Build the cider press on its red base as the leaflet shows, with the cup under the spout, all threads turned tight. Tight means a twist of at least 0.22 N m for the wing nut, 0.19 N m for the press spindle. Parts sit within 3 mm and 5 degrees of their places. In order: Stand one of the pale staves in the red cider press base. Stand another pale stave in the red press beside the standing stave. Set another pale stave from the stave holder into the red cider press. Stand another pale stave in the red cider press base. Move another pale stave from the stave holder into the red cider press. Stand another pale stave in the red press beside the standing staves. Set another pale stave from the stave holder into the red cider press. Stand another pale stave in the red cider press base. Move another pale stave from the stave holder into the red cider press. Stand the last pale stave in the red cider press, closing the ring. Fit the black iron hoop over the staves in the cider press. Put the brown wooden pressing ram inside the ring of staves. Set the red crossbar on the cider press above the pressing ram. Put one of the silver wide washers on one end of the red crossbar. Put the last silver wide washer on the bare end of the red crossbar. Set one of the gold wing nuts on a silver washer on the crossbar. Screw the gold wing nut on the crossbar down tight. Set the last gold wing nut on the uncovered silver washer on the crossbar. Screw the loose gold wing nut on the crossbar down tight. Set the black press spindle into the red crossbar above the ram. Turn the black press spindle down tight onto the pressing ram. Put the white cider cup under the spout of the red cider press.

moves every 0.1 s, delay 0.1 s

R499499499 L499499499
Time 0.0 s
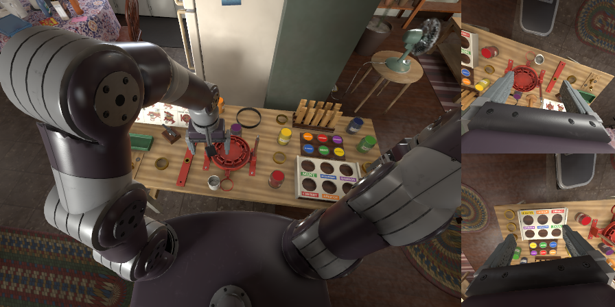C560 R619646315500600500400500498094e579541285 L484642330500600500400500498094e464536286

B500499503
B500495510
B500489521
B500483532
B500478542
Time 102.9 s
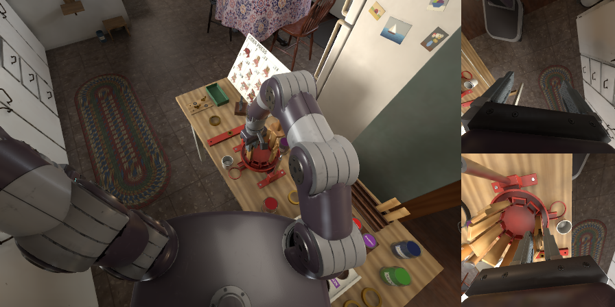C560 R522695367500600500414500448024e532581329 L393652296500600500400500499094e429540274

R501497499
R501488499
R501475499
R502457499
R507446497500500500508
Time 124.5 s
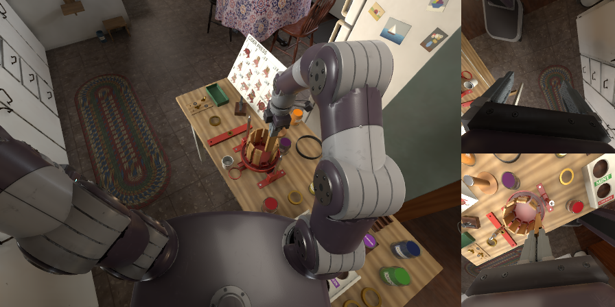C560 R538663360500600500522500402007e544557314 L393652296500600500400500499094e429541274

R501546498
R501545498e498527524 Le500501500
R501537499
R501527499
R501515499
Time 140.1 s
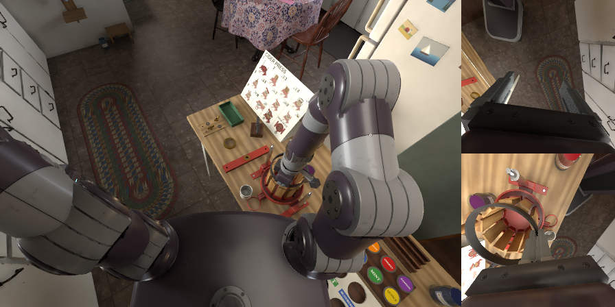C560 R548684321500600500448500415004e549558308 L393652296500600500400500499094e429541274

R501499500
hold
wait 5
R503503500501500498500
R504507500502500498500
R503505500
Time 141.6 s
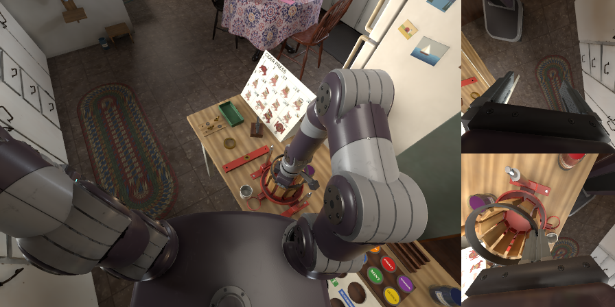C560 R549688322502600501448502415004e548563307 L393652296500600500400500499094e429541274

R501505499
R501505499
hold
hold
hold
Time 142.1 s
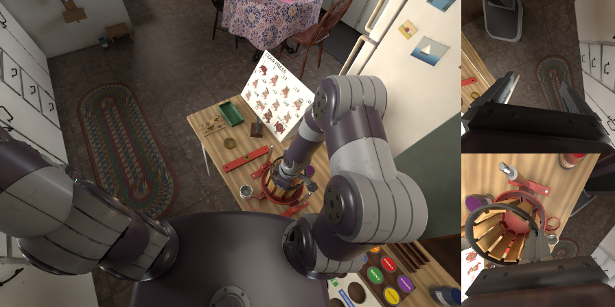C560 R549691321502600501448502415004e549565308 L393652296500600500400500499094e429541274

hold
R500499500500500500512
hold
R501499500
hold
R501494499
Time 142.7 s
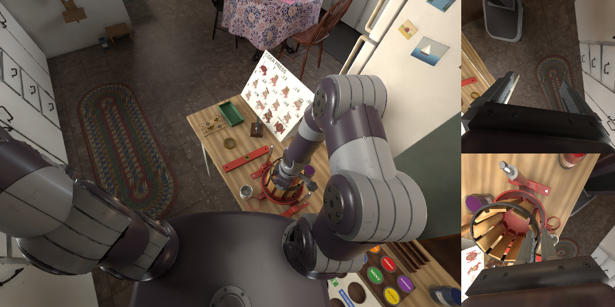C560 R549691322502600501448502415016e549565308 L393652296500600500400500499094e429541274

R500483499
R501467500
R502451501
R509454512500502500540
R521475531500506500500
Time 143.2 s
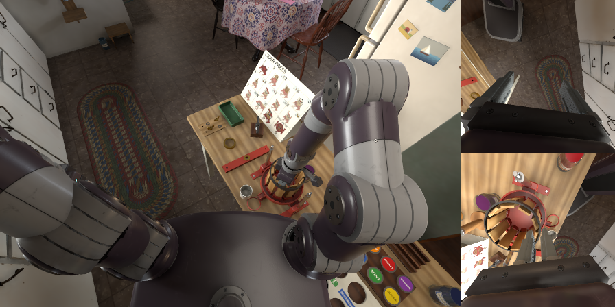C560 R549675322502600502447502415016e549550301 L393653296500600500400500499094e429541274

R531498547499510500500
R536515555499511500500
R537523557500511500500
R537525556501511500500
R536524554501511500500
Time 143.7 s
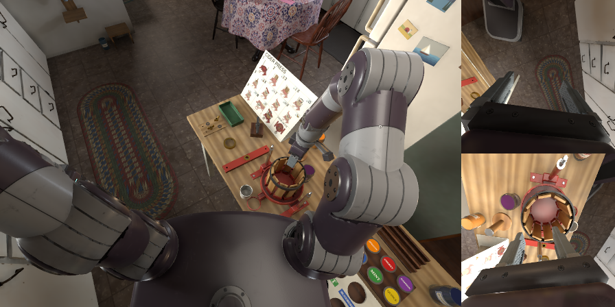C560 R565678348501600500434501425056e560562316 L392652296500600500400500499094e429541274

R536524553501511500500
R536525553501511500500
R537525554501511500500
R533528550501510499500
R527533540501509499500
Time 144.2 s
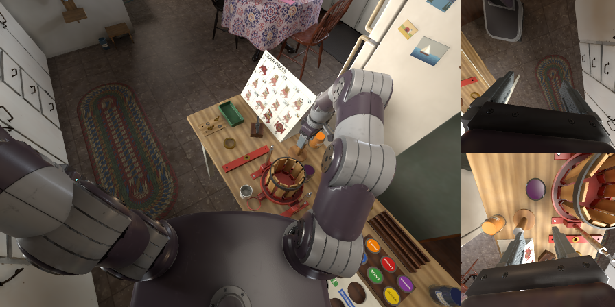C560 R582691376500600499421499439056e570587331 L392652296500600500400500499094e429541274

R517533525
R509529512502503500500
R503520503
R501510500501500499500
hold
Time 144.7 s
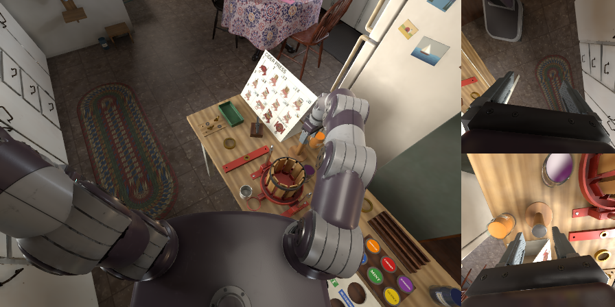C560 R588705386500600500416500445056e573604335 L392652296500600500400500499094e429541274

hold
hold
hold
hold
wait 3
R499499499
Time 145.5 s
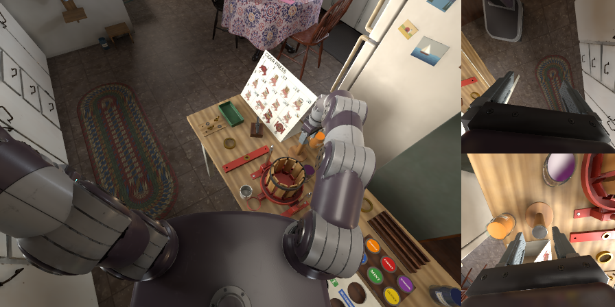C560 R588705386500600500417500445056e573604335 L392652296500600500400500499094e429541274

hold
hold
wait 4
R499506499
R498513499
R498518499
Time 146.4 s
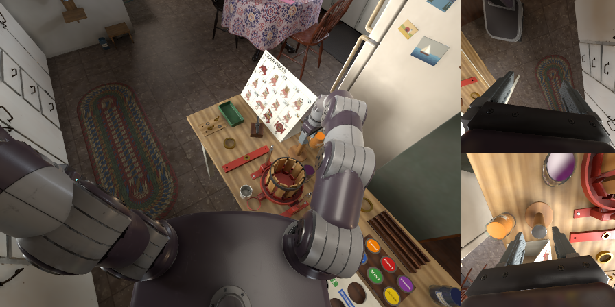C560 R588707386500600500417500445056e572606335 L392652296500600500400500499094e429541274

R499518499
R500517498
R500513498501500501500
R500507499
hold
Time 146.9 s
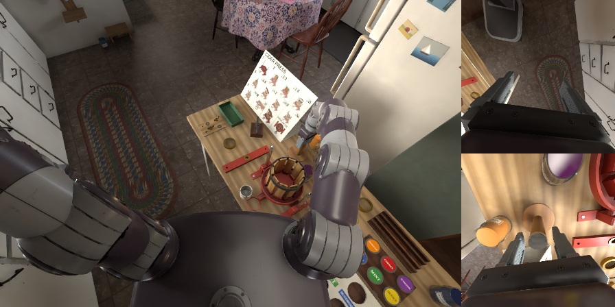C560 R587716386500600500417500445056e573613335 L392652296500600500400500499094e429541274

hold
R500499499500500500460
R500499499500500500460
R500499499500500500460
R500499499500500500490
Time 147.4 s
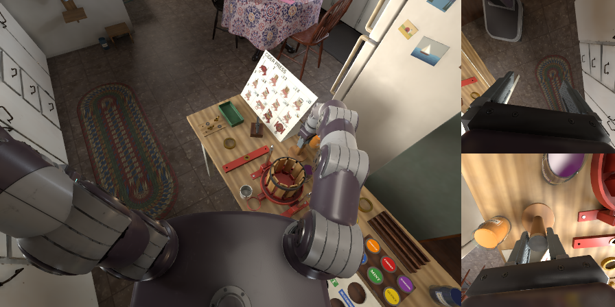C560 R588716386500600500417500445033e573614335 L392652296500600500400500499094e429541274

R500499499500500500490
R500499499500500500490
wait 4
R500488499
R500475499
R500456500
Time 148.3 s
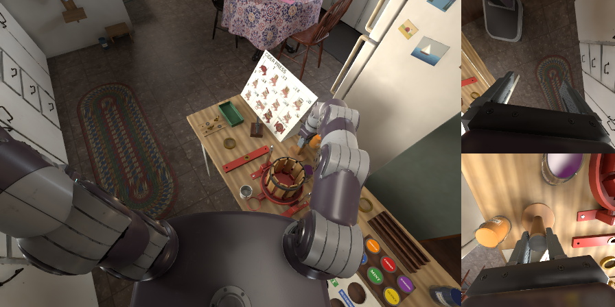C560 R587711386500600500417500445033e572609335 L392652296500600500400500499094e429541274

R500443499
R500433499
R500430499
R499429499
R497432495
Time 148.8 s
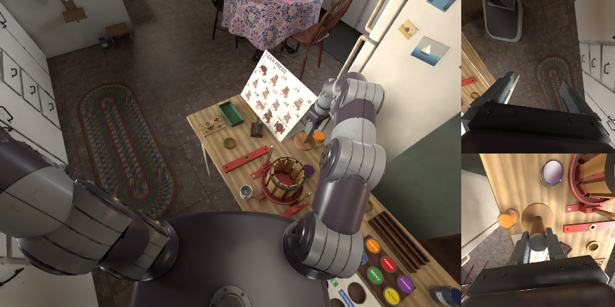C560 R587679386499600500417500445033e571583331 L392652296500600500400500499094e429541274

R488443481
R477457464
R469475450
R464489442499500500500
R463498440
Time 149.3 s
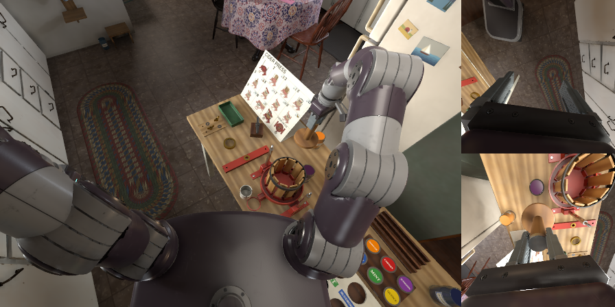C560 R576661367500600501417501445033e563559316 L392652296500600500400500499094e429541274

R463500441
R465500443
R468499447499500500500
R476499459e488486480
R484499472e492491489
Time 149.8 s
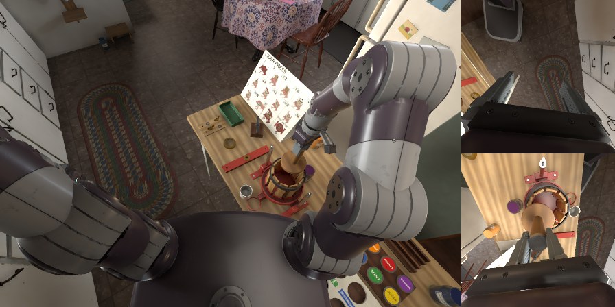C560 R560662340501600501417501445033e554548301 L393653296500600500400500499094e429541275

R492499486 Le500500499
R497500495
hold
hold
hold
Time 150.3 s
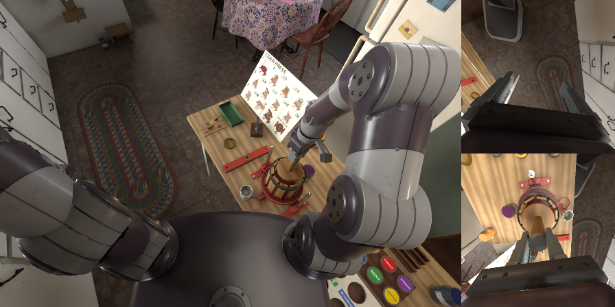C560 R557662337500600500417500445033e553547299 L392653296500600500400500499094e429541274

hold
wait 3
R501508498
R502518497500500501500
R501531498
R501539499
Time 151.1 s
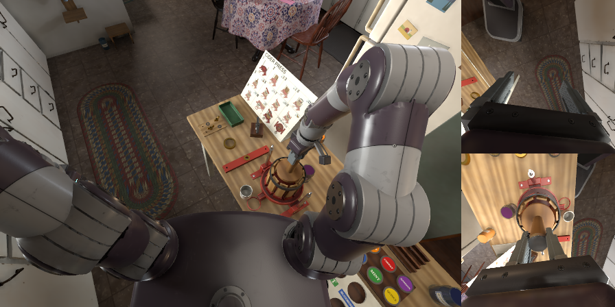C560 R558667336500600500417500445033e554551304 L393653296500600500400500499094e429541274

R500544499
R500543499
R500537498
R500527498
R500518498
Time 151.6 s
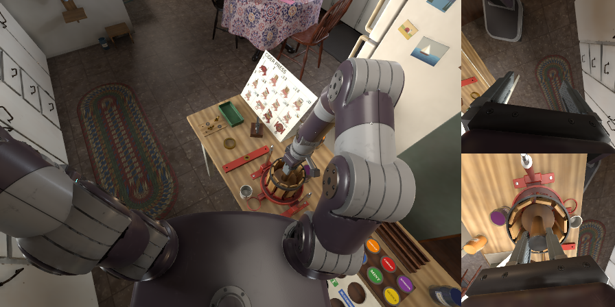C560 R558689336500600500417500445033e556566316 L392653296500600500400500499094e429541274

R500511499
R500505499
R500501499
hold
hold
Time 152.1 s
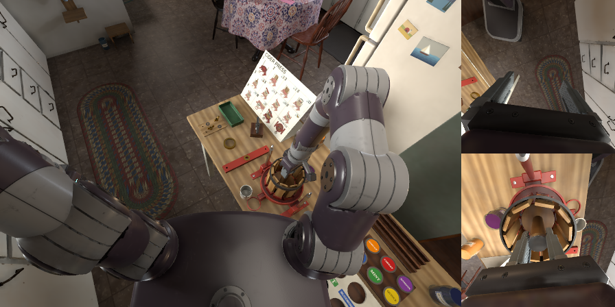C560 R558693336500600500417500445033e556569319 L392653296500600500400500499094e429541274

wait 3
R501503499
R501507499501500501500
R501509499
R501508499
R500505499
